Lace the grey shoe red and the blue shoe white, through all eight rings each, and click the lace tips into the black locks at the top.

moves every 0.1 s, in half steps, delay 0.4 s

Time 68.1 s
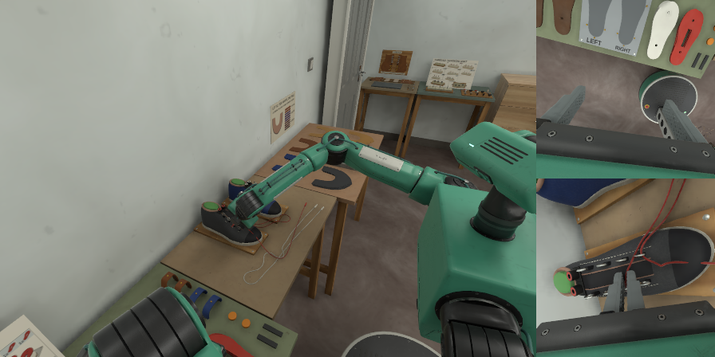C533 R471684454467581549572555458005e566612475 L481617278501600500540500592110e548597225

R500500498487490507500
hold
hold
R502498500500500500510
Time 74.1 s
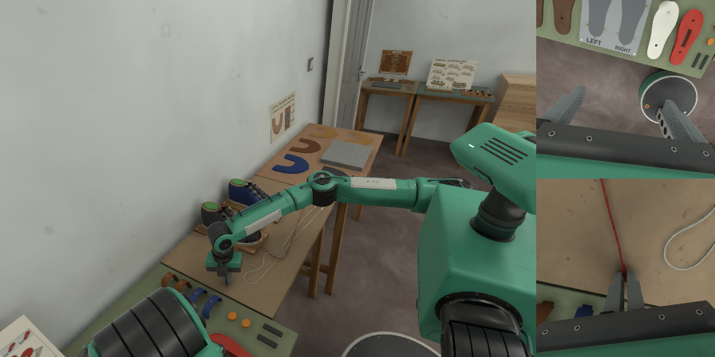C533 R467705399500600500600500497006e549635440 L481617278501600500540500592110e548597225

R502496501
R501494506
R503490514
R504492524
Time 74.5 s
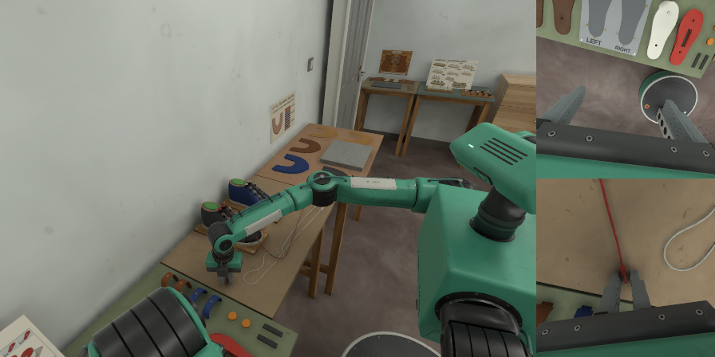C533 R467706399500600500600500497016e550635440 L481617278501600500540500592110e548597225

R505496528
R504502524
R504504516
R502502510
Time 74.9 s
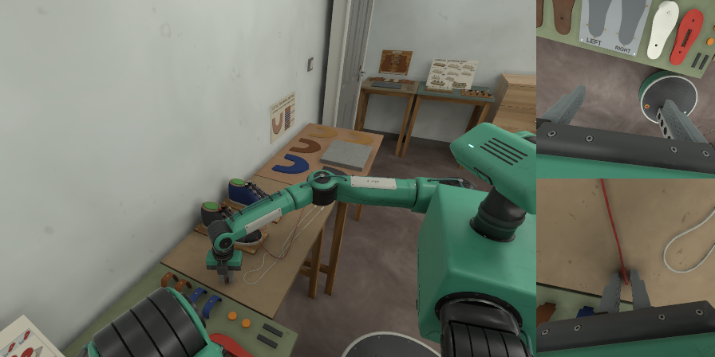C533 R467705402500600500600500497016e550634442 L481617278501600500540500592110e548597225

R503500503
hold
hold
hold
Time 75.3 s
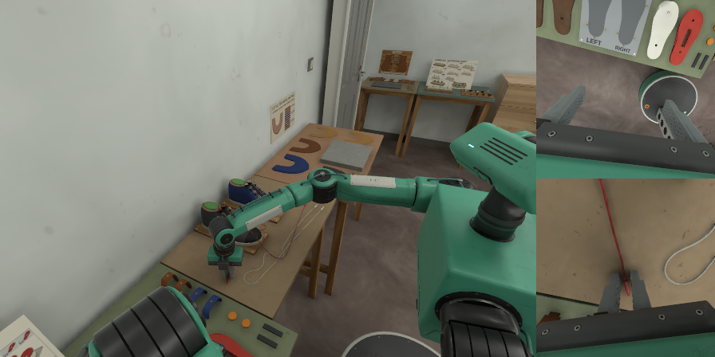C533 R467705406500600500600500497016e551635445 L481617278501600500540500592110e548597225

hold
hold
hold
hold
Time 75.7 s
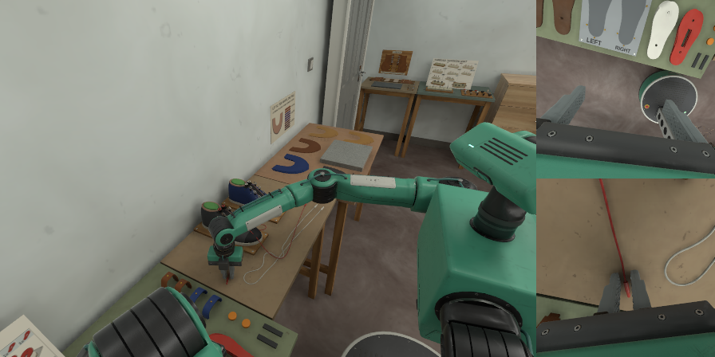C533 R467706406500600500600500497016e551635445 L481617278501600500540500592110e548597225

hold
hold
hold
hold
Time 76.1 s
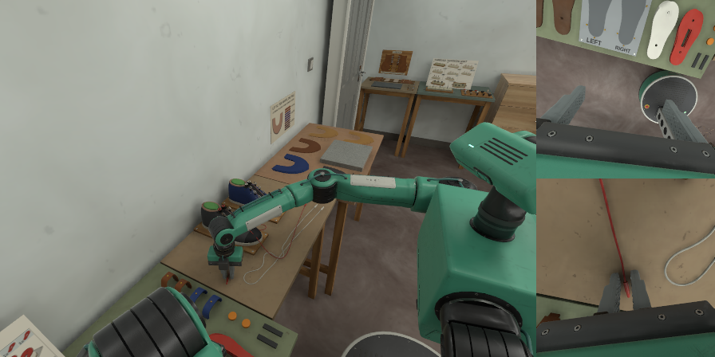C533 R467706406500600500600500497016e551635445 L481617278501600500540500592110e548597225

hold
hold
hold
hold
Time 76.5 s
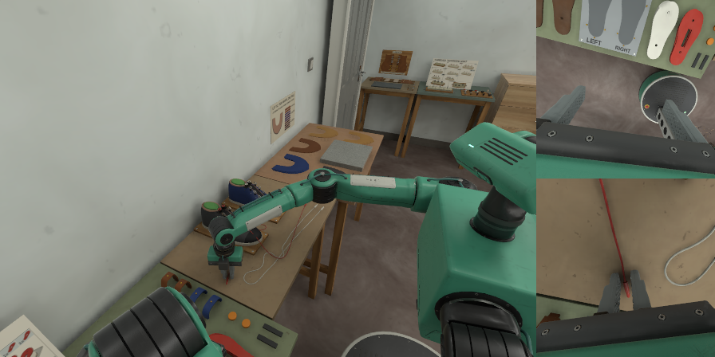C533 R467706406500600500600500497016e551635445 L481617278501600500540500592110e548597225

hold
hold
hold
hold
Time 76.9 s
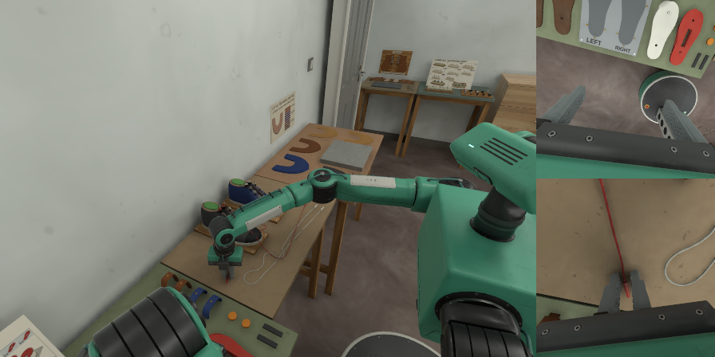C533 R467706406500600500600500497016e551635445 L481617278501600500540500592110e548597225

hold
hold
hold
hold
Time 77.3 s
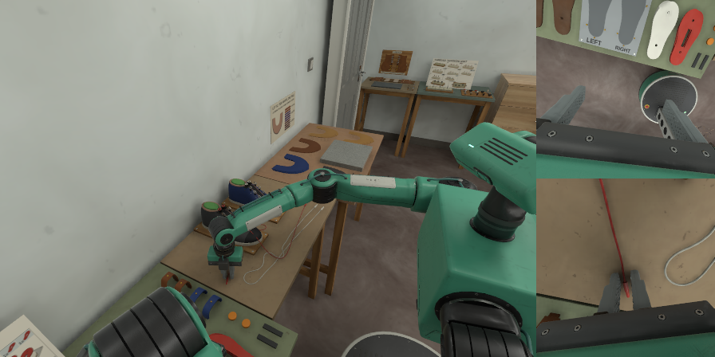C533 R467706406500600500600500497016e551635445 L481617278501600500540500592110e548597225

hold
hold
hold
hold
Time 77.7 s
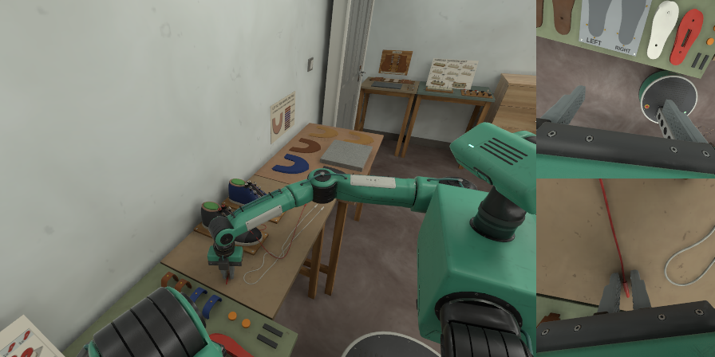C533 R467706406500600500600500497016e551635445 L481617278501600500540500592110e548597225

hold
hold
hold
hold
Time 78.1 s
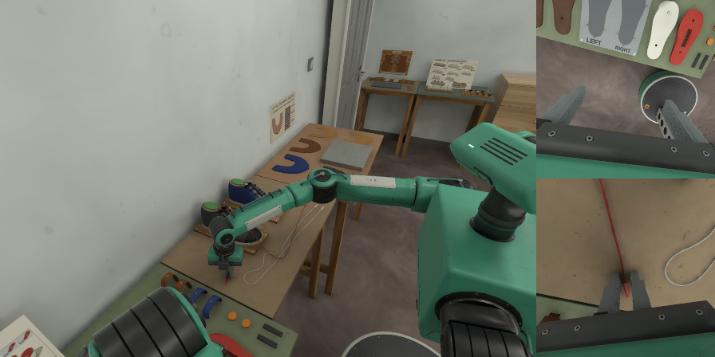C533 R467706406500600500600500497016e551635445 L481617278501600500540500592110e548597225

hold
hold
hold
R502498501500500500484
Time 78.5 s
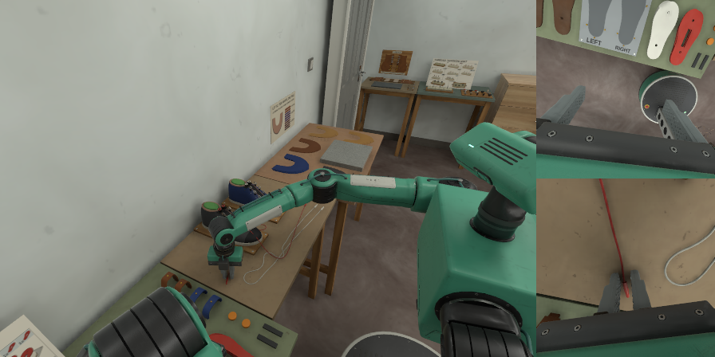C533 R467706406500600500600500497016e551635445 L481617278501600500540500592110e548597225

hold
hold
hold
hold
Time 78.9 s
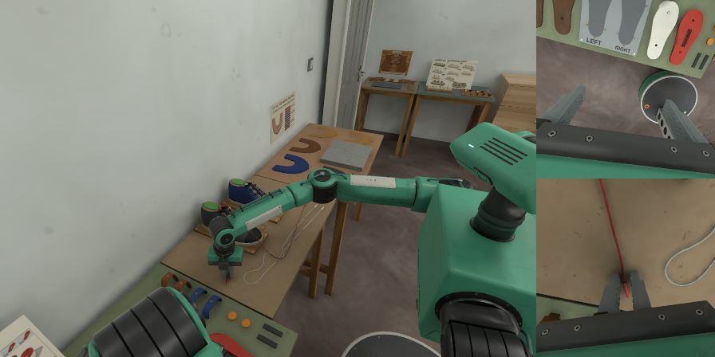C533 R467706406500600500600500497013e551635445 L481617278501600500540500592110e548597225

R503484497
R504464491
R516446475500494500500e500466498 Le497498503
R534436456500484500500
R551432442500474500500
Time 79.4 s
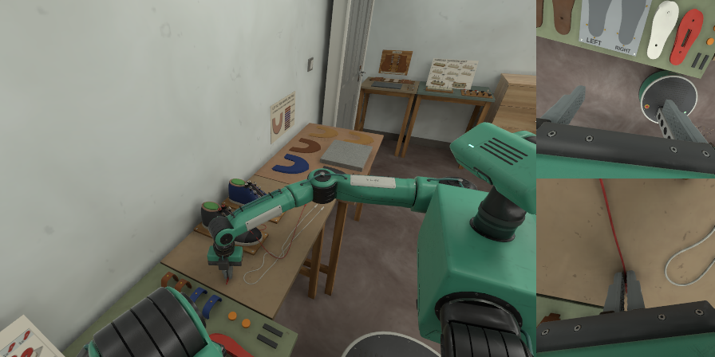C533 R467705405500600500600500497005e550635445 L481617278501600500540500592110e548597225

R563432429500468500500
R567432423500466500500
R567432423500466498500e504458493
R569432423498466499500e500458485
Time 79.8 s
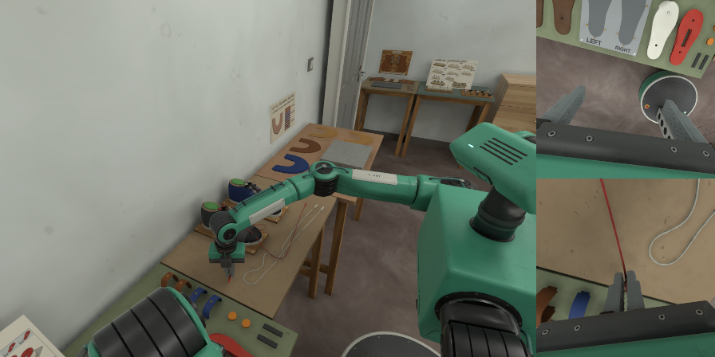C533 R473692397500600500600500508005e551626447 L481617278501600500540500592110e548597225

R569432421500466500500e501460479
R571432420500464500500e500464473
R571432420500466498500e500464469
R569432421500466498500e499466461
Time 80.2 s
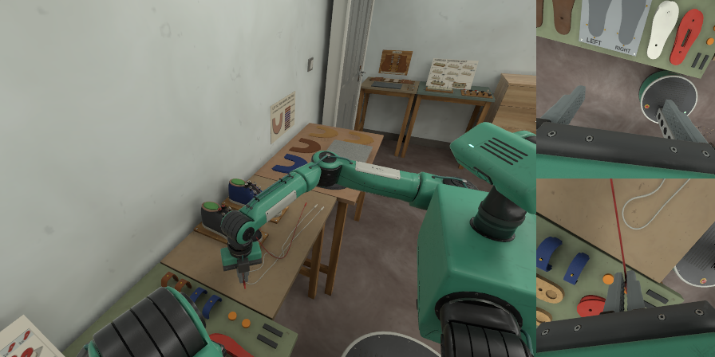C533 R487678380500600500595500532005e552616447 L481617278501600500540500592110e548597225

R565434424500466500500e498470457
R549446451500464500500e501474471
R526460487502458500500
R492480535504458499500
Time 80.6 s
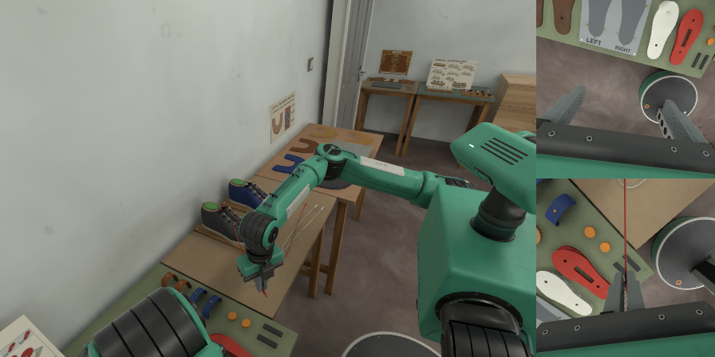C533 R502663363500600500583500556005e552608441 L481617278501600500540500592110e548597225

R463502573506460500500
R446514598509460502500
R443514603509460502500
R445514602509458502500e507512537
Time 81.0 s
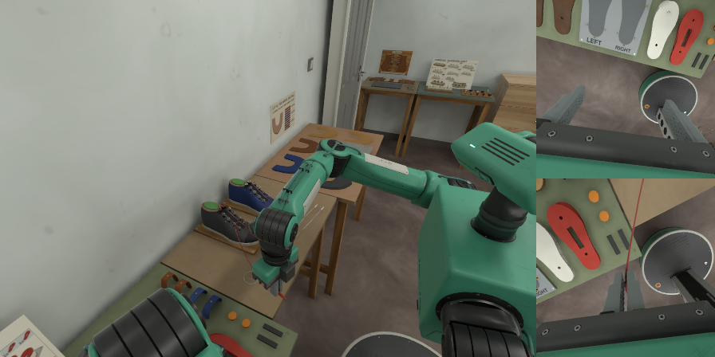C533 R507654359500600502563499578005e553604439 L481617278501600500540500592110e548597225

R445514602509458502500e509508535
R445514602509458502500e508510531
R447516602509458504500e508514531
R447516602509458504500e507516529
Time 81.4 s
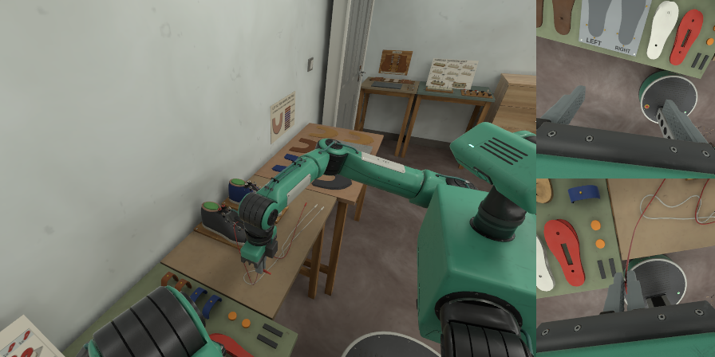C533 R495658380498600507536494593005e554607448 L481617278501600500540500592110e548597225

R449514601509458502500e506516525
R451514599509456504500e506514523
R450516597512454507500e508514525
R453514592513450511500e512512530
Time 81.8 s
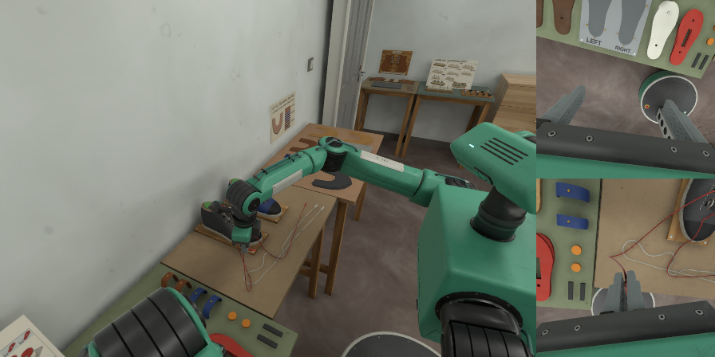C533 R482662402494599512506488599005e557610456 L481617278501600500540500592110e548597225

R457514585516444516500
R463516575518440524500
R470516561517438529500
R482518558516438531500
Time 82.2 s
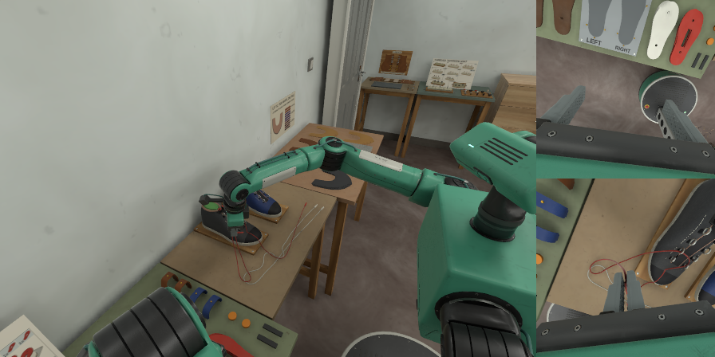C533 R471666423485597517472480594006e559612462 L481617278501600500540500592110e548597225

R492520558512440532500e555522581
R501524555508444531500
R509522551505452528500
R511520543502460524500
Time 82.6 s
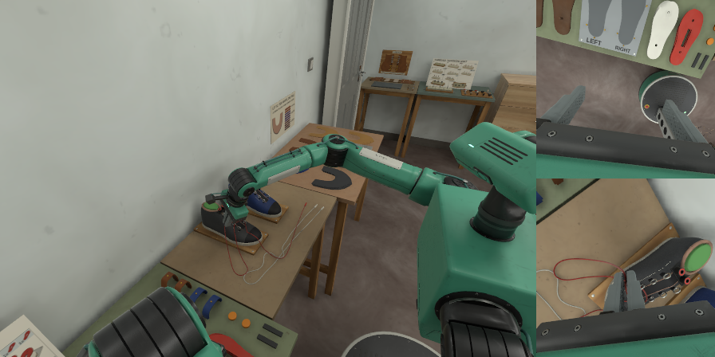C533 R464670437459590516440460569006e567616477 L481617278501600500540500592110e548597225

R511516534501468520500
R508508523501482512500
R504502509499494504500
hold
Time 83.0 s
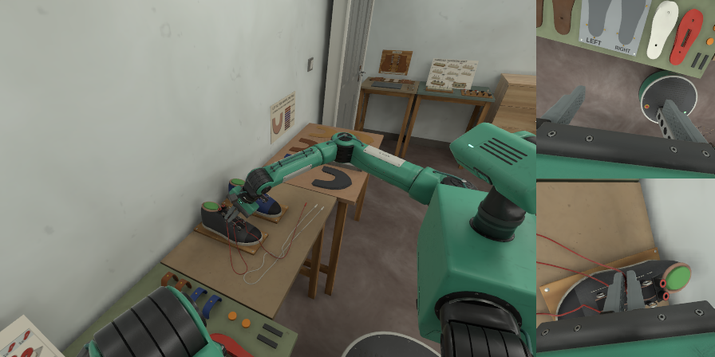C533 R465675448438579500429444542006e580623493 L481617278501600500540500592110e548597225

R504498501500500500500
hold
R502498501
hold
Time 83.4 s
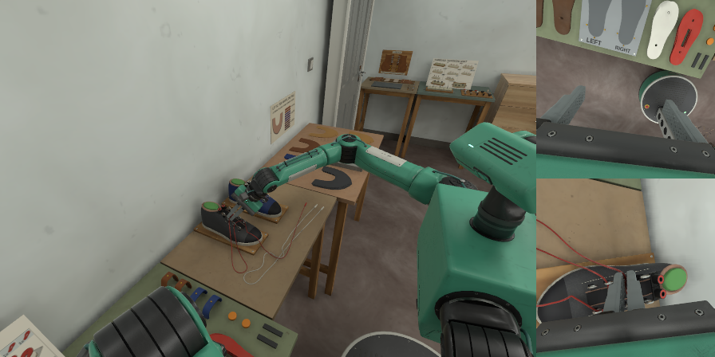C533 R465677451434575495429440536006e584626497 L481617278501600500540500592110e548597225

hold
hold
hold
R503500505502498500500
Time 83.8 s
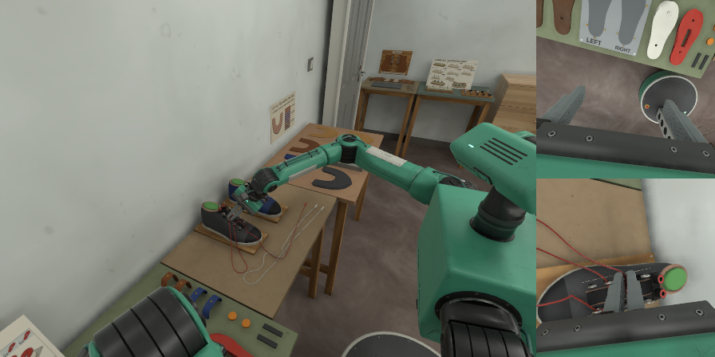C533 R466677451434575495429440536006e584626497 L481617278501600500540500592110e548597225

R502504508
R502504508502498501500
R502504508502498501500
R502502508502496500500
R502502508
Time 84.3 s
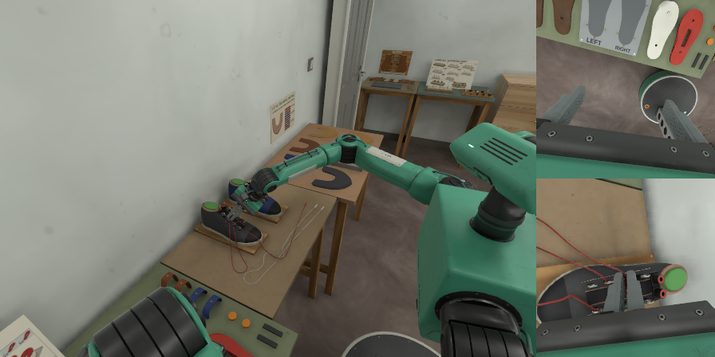C533 R465677451434575495428440535006e584626497 L481617278501600500540500592110e548597225

R504502507
R504502509500500502500
R505500511
R505500511
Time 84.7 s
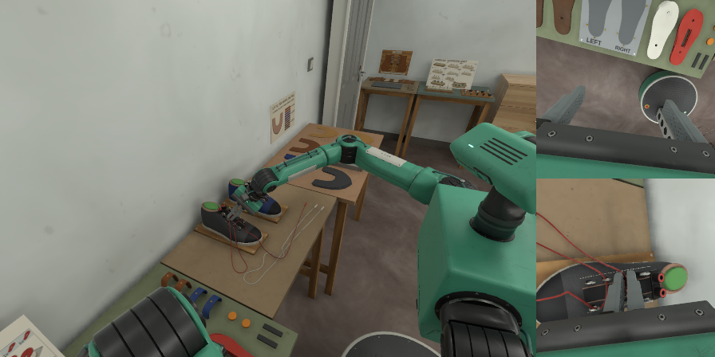C533 R465678453435575494427439532006e584627497 L481617278501600500540500592110e548597225

R504502509
R504502507
R504500509
R504500509
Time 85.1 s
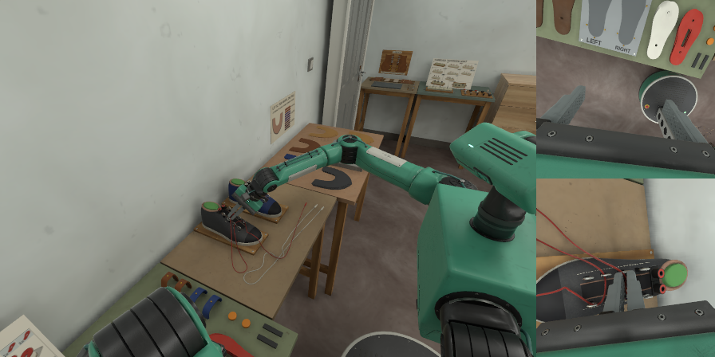C533 R466679455434575495428439532006e585627498 L481617278501600500540500592110e548597225

R504498507
R505496505
R507496504
R505496505e498494499
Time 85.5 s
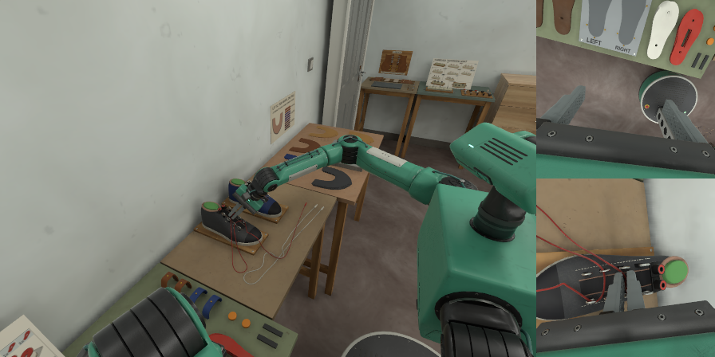C533 R466679456434575495428439532006e586628499 L481617278501600500540500592110e548597225

R504498507
R504500507503502497500
R504504507511510493500
R501504504518516491500
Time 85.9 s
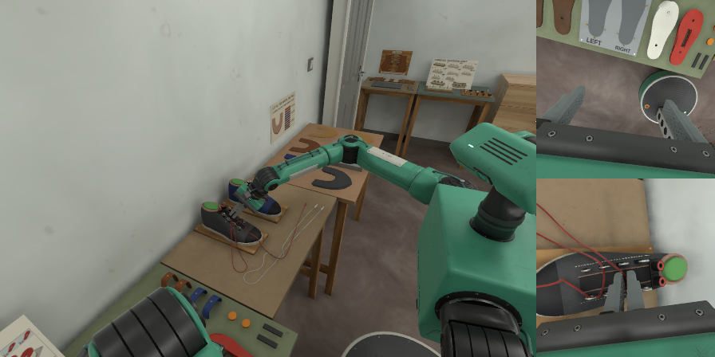C533 R467679457434575495428439532006e587627499 L481617278501600500540500592110e548597225

R501504504524520488500
R501502504524520488500
R501502506522518488500
R502500508518516491500
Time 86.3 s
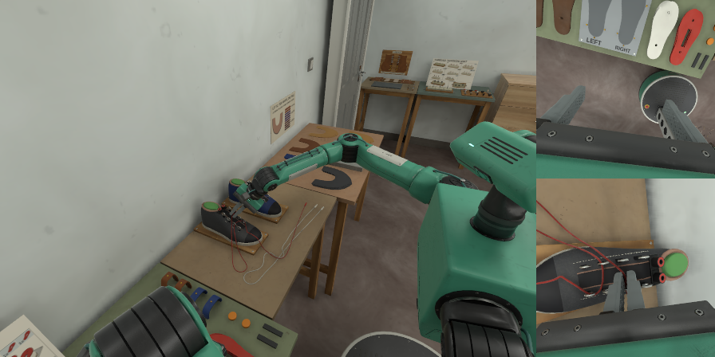C533 R467680459437578504427439532006e584625497 L481617278501600500540500592110e548597225

R503498505511508495500
R505498503504502499500
hold
hold
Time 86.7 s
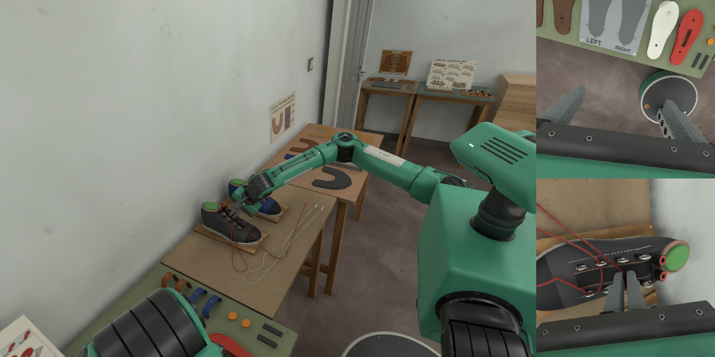C533 R466681460446580525427440532006e577621490 L481617278501600500540500592110e548597225

R502498500
hold
hold
hold
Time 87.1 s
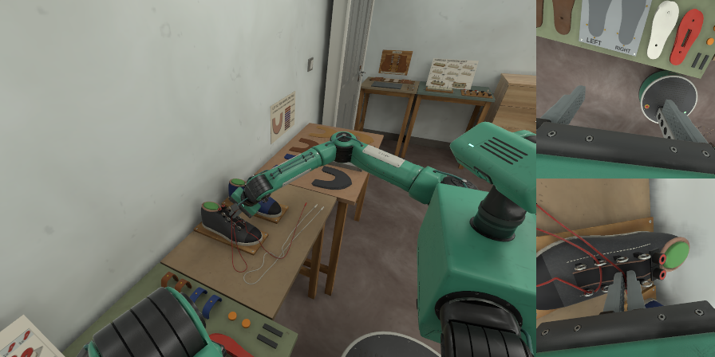C533 R467681460446580527427440532006e576620489 L481617278501600500540500592110e548597225

R502498500500500500510
R502498500500500500508
hold
hold
R504498501
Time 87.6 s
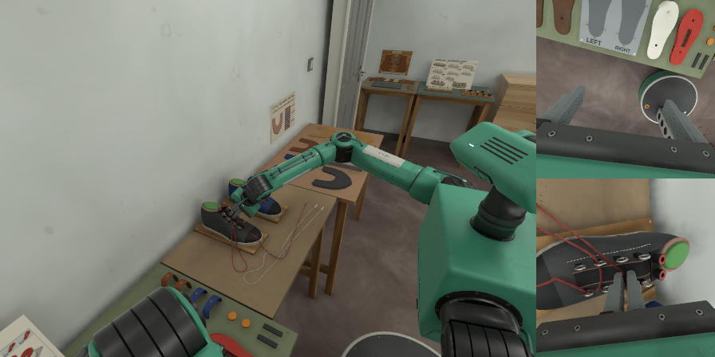C533 R466681460446580527427440532006e576620489 L481617278501600500540500592110e548597225

R508490498499502502500
R514482497497504503500
R520482507496506501500
R522486521496504501500
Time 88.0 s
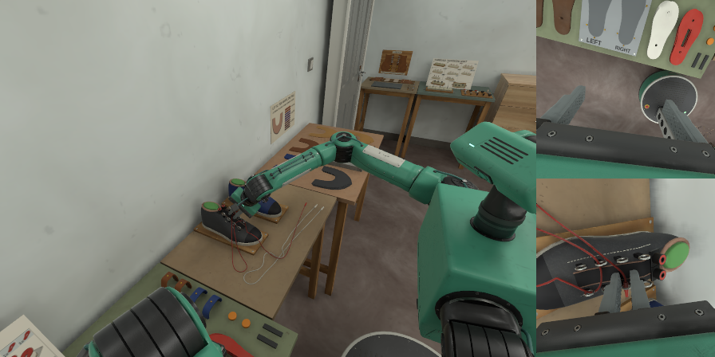C533 R467681460447580527427440532014e576620489 L481617278501600500540500592110e548597225

R519492526
R514496523
R510498514
hold
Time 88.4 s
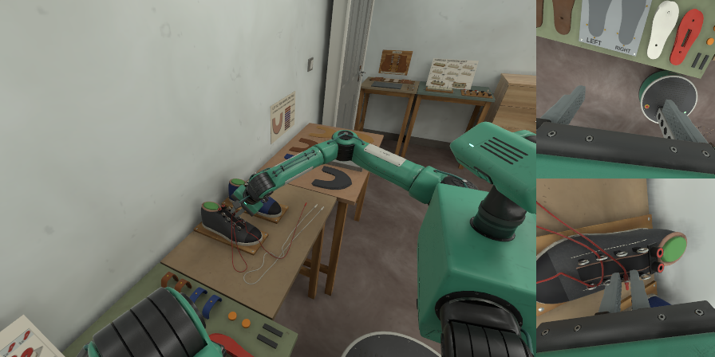C533 R470678461447580527428440536014e579619492 L481617278501600500540500592110e548597225

hold
hold
R500508506495500503500
R497516511491500504500
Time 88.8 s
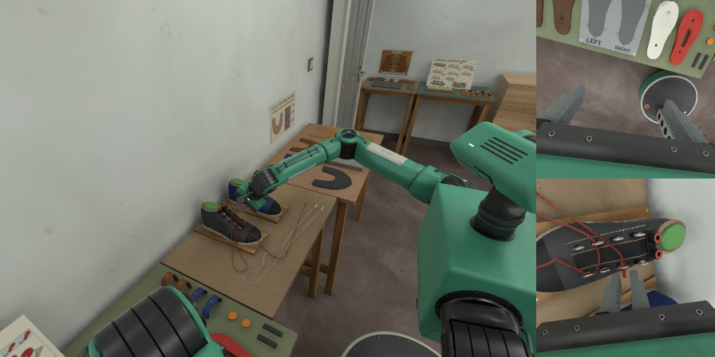C533 R472677464446580527428440536014e582619494 L481617278501600500540500592110e548597225

R494518510493500504500
R493514504
R496506501
R500500500
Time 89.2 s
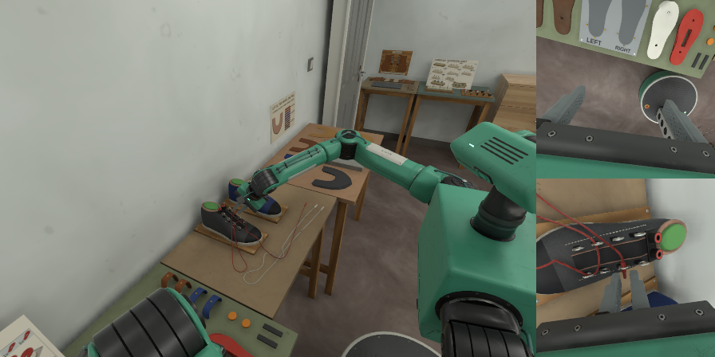C533 R471679465445580524429440538014e582621495 L481617278501600500540500592110e548597225

hold
hold
R502498501500500500487
hold
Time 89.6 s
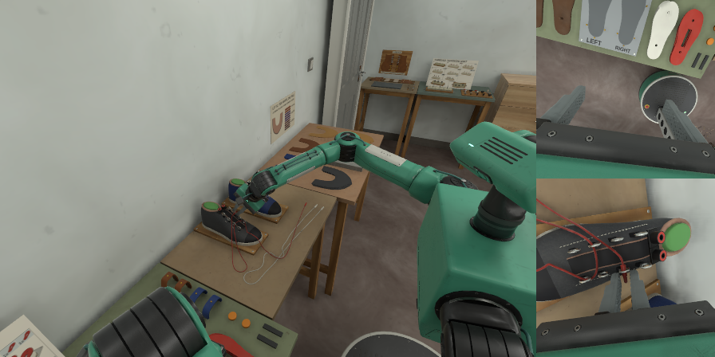C533 R470681465444580523430440538014e582623495 L481617278501600500540500592110e548597225

hold
hold
R505498503
R510498514
R519498526500502498500e515492511
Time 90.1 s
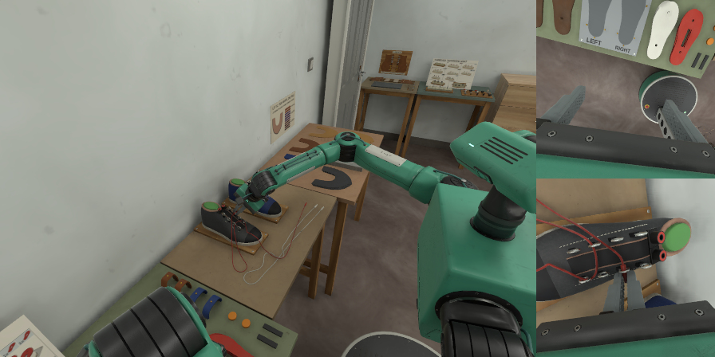C533 R470681466445580523430440538006e582623495 L481617278501600500540500592110e548597225

R536494530495512487500
R554490528489522472500
R572498515481532464500
R587512501474542461500
R596534486470550464500
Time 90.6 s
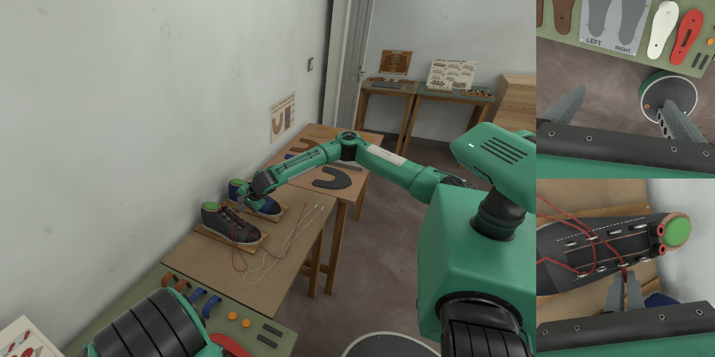C533 R472682469446581524429441540006e585621497 L481617278501600500540500592110e548597225

R599552475470552470500e518520516
R602562472469552475500e529526524
R601562475470550479500
R596552488477540483500
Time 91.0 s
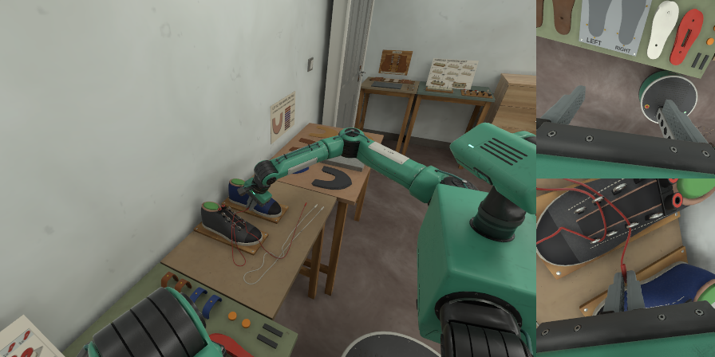C533 R488683471475595520432468566006e587621498 L481617278501600500540500592110e548597225

R592542504485526489500
R582532516492512494500
R571526519
R533520510
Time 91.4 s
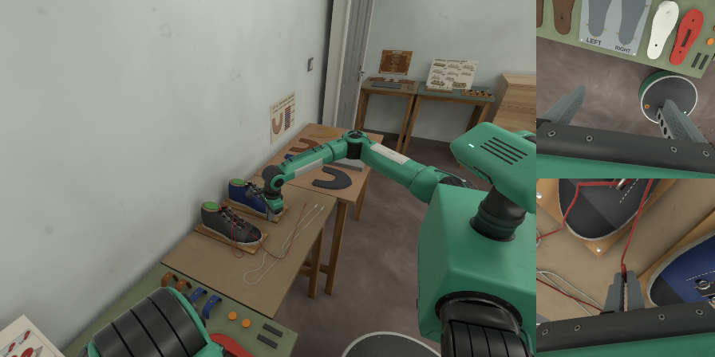C533 R509695466496600505458494591006e595627505 L481617278501600500540500592110e548597225

R498518499e488502495
R480516493
R482514492
R491508496
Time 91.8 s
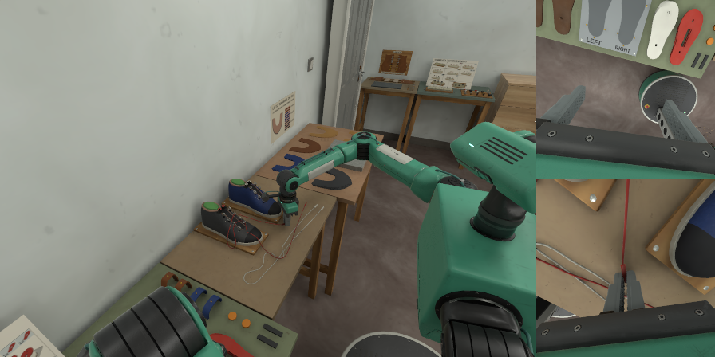C533 R525702469500600500466500594006e606630511 L481617278501600500540500592110e548597225

hold
hold
hold
R502498500500500500511
